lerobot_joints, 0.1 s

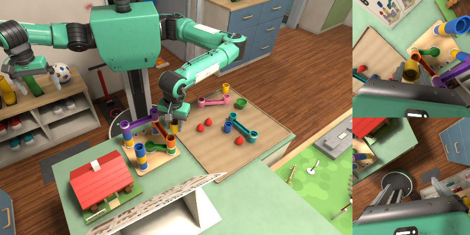R joints 141 66 -119 117 -65 98 -132, 451 -353 1071, 0 0 -100, 0 -100 0, 110. L joints 96 28 -90 86 95 -93 25, 644 115 941, -1 1 -100, -54 -84 0, 36. Torso joints 530. Base. Camera 1192 1 1561, -68 15 -71, 23 97 -1
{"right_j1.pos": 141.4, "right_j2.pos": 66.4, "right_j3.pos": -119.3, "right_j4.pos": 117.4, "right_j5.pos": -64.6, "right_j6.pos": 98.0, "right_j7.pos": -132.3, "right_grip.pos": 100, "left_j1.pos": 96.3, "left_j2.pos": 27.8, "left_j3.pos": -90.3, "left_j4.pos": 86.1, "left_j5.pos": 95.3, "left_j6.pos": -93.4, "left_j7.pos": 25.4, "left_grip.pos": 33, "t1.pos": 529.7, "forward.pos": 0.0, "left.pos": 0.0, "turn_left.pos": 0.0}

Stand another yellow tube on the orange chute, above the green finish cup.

{"right_j1.pos": 141.4, "right_j2.pos": 66.4, "right_j3.pos": -119.2, "right_j4.pos": 117.5, "right_j5.pos": -64.6, "right_j6.pos": 98.0, "right_j7.pos": -132.3, "right_grip.pos": 100, "left_j1.pos": 95.8, "left_j2.pos": 26.0, "left_j3.pos": -90.1, "left_j4.pos": 85.4, "left_j5.pos": 95.0, "left_j6.pos": -93.1, "left_j7.pos": 26.6, "left_grip.pos": 24, "t1.pos": 529.5, "forward.pos": 0.0, "left.pos": 0.0, "turn_left.pos": 0.0}
